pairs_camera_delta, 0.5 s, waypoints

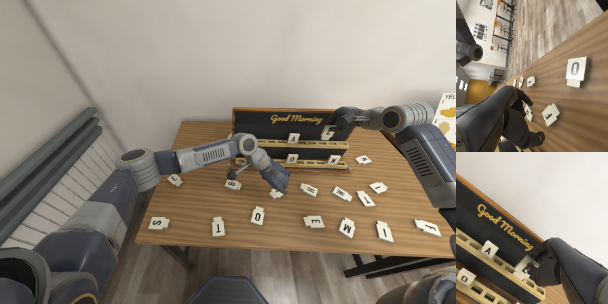R 400 -86 625, -3 47 88, 0 -88 47, 3, tips 18 50 120, 22 69 126, 4 69 125, -10 40 66, -21 39 60. L 187 123 628, 38 34 86, -62 -60 51, 38, tips 15 -10 124, 15 -83 126, 6 -44 74, -10 -40 66, -21 -39 59. Base. Camera 1418, 0 -69 -72

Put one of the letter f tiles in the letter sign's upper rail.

R: position x=+29 y=-17 z=+28 rotation rx=+5.9 ry=+2.5 rz=-1.2 grip=-3 thumb thumb_x=+1 thumb_y=+17 thumb_z=-10 index index_x=-1 index_y=-14 index_z=-4 middle middle_x=+0 middle_y=-8 middle_z=-3 little little_x=+0 little_y=+0 little_z=-1 | L: position x=+14 y=+23 z=+25 rotation rx=-1.4 ry=+4.6 rz=+1.7 grip=+1 thumb thumb_x=+0 thumb_y=+0 thumb_z=+0 index index_x=+0 index_y=+0 index_z=+0 middle middle_x=+0 middle_y=+0 middle_z=-1 ring ring_x=+0 ring_y=+0 ring_z=-1 little little_x=+0 little_y=+0 little_z=+0 | base forward=+0 left=+0 turn_left=+0.0
